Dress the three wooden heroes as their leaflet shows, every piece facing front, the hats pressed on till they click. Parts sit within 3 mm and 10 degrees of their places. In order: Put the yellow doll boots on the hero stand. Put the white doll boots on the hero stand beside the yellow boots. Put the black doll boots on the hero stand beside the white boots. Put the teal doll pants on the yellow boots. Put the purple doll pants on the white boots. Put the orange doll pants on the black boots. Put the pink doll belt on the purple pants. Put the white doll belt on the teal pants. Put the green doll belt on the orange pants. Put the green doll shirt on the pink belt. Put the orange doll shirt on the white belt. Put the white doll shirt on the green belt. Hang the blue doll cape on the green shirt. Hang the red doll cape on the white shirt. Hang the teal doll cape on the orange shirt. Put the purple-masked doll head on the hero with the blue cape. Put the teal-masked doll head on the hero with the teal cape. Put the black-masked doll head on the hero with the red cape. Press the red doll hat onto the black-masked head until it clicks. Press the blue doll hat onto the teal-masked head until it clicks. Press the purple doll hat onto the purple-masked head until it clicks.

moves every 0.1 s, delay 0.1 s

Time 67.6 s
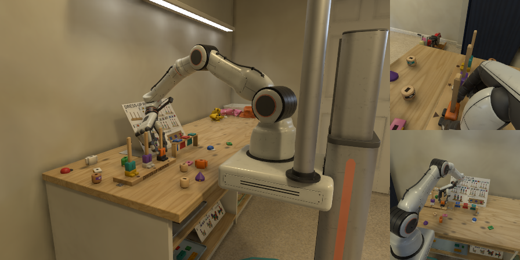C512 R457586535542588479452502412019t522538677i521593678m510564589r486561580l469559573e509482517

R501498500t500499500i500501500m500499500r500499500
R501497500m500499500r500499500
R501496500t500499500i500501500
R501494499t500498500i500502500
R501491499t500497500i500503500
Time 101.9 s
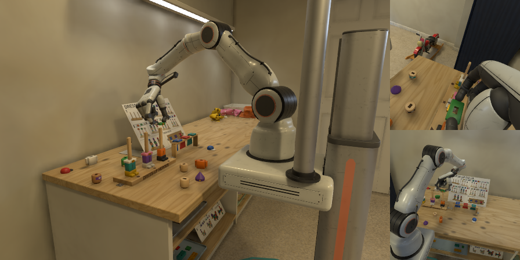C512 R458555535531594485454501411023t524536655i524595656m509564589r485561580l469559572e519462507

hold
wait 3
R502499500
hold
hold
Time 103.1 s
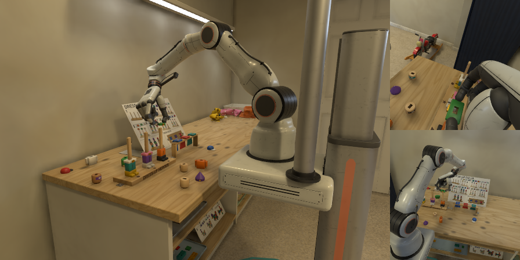C512 R458556535532593485453502412023t524536655i524595656m509564589r485561580l469559572e519463508

R501505499
R501504499
R501504499
R501504500
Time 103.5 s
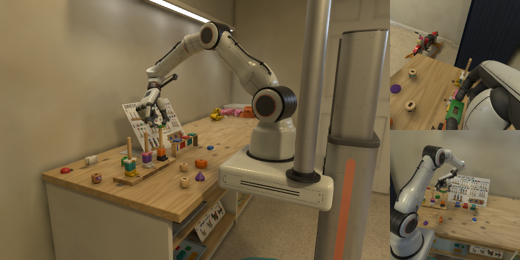C512 R458559534533593486452504412023t524536655i524595656m509564589r485561580l469559572e519463507

R500504500
R500503500
hold
R501499499
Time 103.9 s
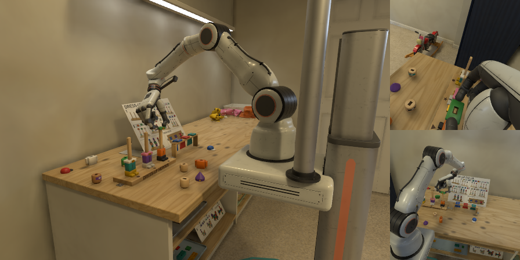C512 R458561534533593486452504412023t524535655i524595656m509564589r485561580l469559572e518464508

hold
R501500499
R501505499
R501513499
R501525499
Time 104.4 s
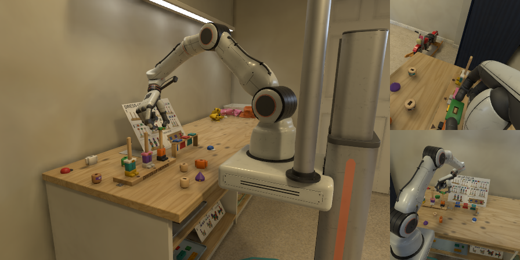C512 R458561534533593486452504412023t524535655i524595656m509564589r485561580l469559572e518464508

R501533499
R501536499
R501534499
R500526500
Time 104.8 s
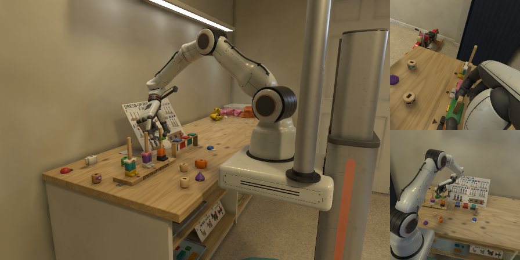C512 R458575534534593485452503412023t524535655i524595656m509564589r485561580l469559572e515469511

R500519500
R501510499
R501502499
hold
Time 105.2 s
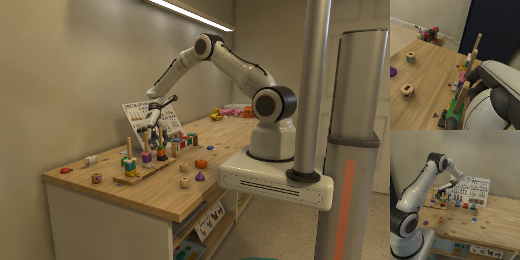C512 R458583534533593486452504412023t525535654i524595656m509564589r485561580l469559572e513472513

hold
R501500499t500503499i500497499
R501499499t500501500i500499500
R501498499t500499500i500501500
R501496500t500498500i500502500
R501493500t500498500i500503500
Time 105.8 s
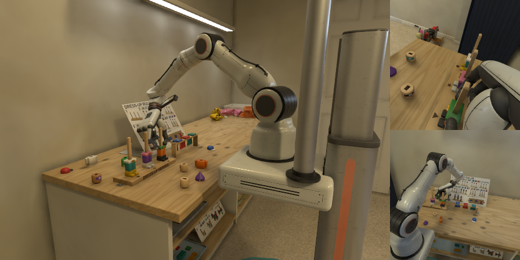C512 R458583534533593486452504412024t525535654i524596657m509564589r485561580l469559572e513472512

R500489500t499497500i499504500m500500501r500500501l500500501
R498485500500502500500t496496505i498507505m500499507r500498506l501497504
R495483500500504500500t497497505m500499508r500498505l501497507
R487489500500509499500m500500508r500498509l501499504
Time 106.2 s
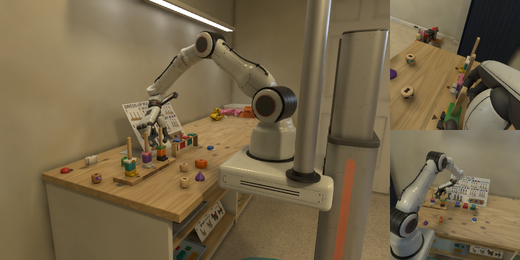C512 R458579534533593486451504413030t523531655i523601658m509564591r486560582l469558574e514470512

R479496501501514498500t499499502m500500508l500500502
R479501501501514497500m500499507r500499507l500500502
R485502501501510499500t501500501m500498506r500500503
R493501500501506500500t501500500r500500503l501500502
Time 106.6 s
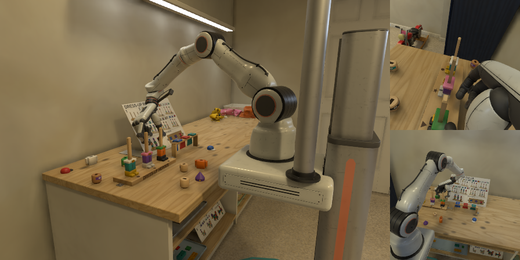C512 R450577535533593481437506422034t521529660i522605661m509563602r486557591l469556579e514471512

R498500500l501500502
Rl501500502
Rl501500503
hold
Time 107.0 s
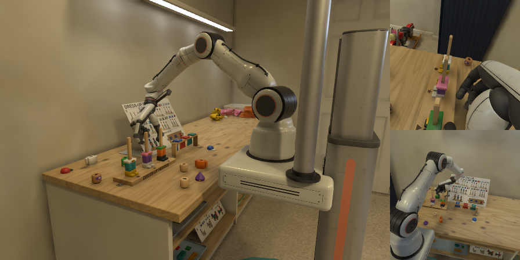C512 R448577535532593480433507426033t522529660i522605661m509561605r486558594l469556582e513471512

Rt501496504i499505506
Rt503484513i498519514
Rt500471516i499534515
Rt496467510i501534507
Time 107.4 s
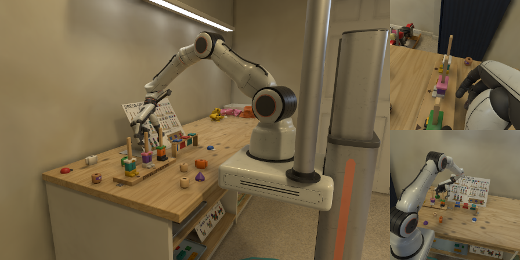C512 R448577535532593480433507426051t524518670i520619673m509561605r486557594l470556584e513471512

Rt500474502i502518501
Rt501485498i501508498l500499501
Rt500493499
hold
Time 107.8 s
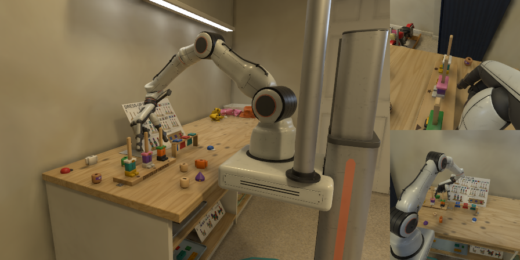C512 R448577535532593480433507426096t523486675i522645677m509561605r486557594l470555585e513471512

Rt499499500
hold
hold
R497499500t500503501i500498500
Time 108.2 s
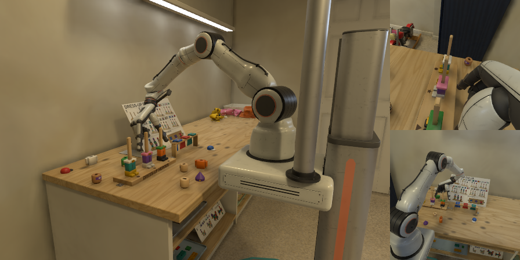C512 R448577535532593480433507426097t521484675i522644678m509561605r486557594l469555585e513471512

R493499500500501500500t500508501i500493500
R491498500500503501500t500512501i500491500
R491496500500505501500t500512501i500492499
R492495500500507501500t500512500i500491499
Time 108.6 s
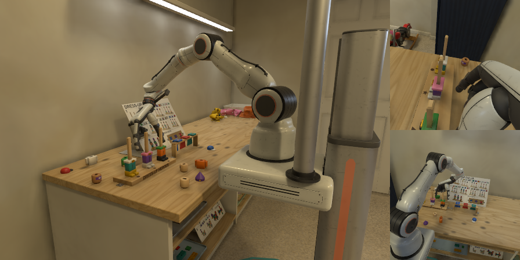C512 R444577535531593479431506428082t522495677i522634678m509561605r486557594l469555585e513472512

R492496500501508501500t500512500i500489500
R493496500501508502500t500511500i500488500
R493496500501508502500t500511500i500488500
R493496500501509502500t500510500i500489500
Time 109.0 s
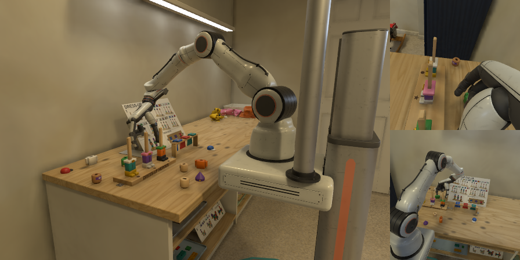C512 R440575535527593476423506436060t522509677i522620678m509561605r486557594l469555585e514470511

R492497500501509502500t500510500i500488500
R492498499502509502500t500510500i500488500
R493499499502510502500t500510500i500488500
R493498498502510502500t500510500i500489500
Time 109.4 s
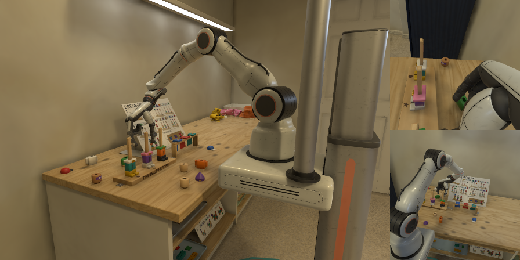C512 R436575535522594475415505447039t521522677i522604678m509561605r486557594l469555585e515467510

R493498498503510502500t500510500i500495500
R493499497503510502500t500510500i500496500
R494500497503510501500t500502499i500495499m500500499r500500499l501501499
R494500498503509501500t500501500i500499500m499500500r500499500l501500500
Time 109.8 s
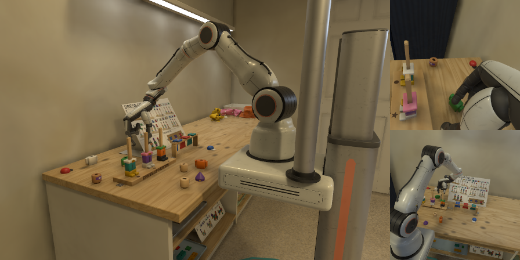C512 R433575534516596475408505461023t522534677i522596678m509561605r486557594l469555585e518463507

R494500498503509502500t500501500i500499500
R494501498503510502500t500506499i500497499m500500499r500500499l500500499
R494501497503510501500t500502500i499500500m500501500r500501500l500501500
R494501497503509501500t500501500
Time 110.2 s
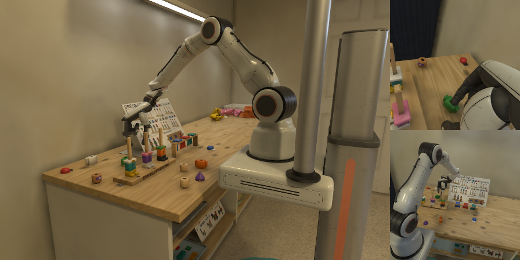C512 R429576533511597476403505475019t522537676i522593677m509561605r486557593l470555584e520459503

R494501498503509501500l500500501
R493502498503509501500i500501500m500500501
R493502498502509501500r500499500
R494502498502508501500l501500500
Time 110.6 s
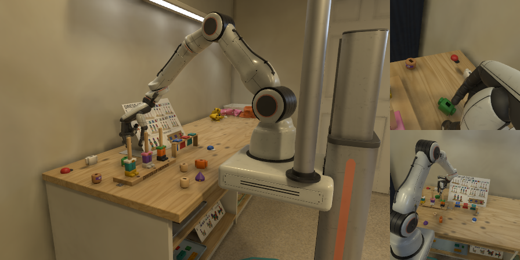C512 R426577533507598479401504489021t521537676i522596678m509562605r486558594l469556585e521456500

R494502498502508501500
R494501498502507501500
R494501499502507501500
R494501500501506501500
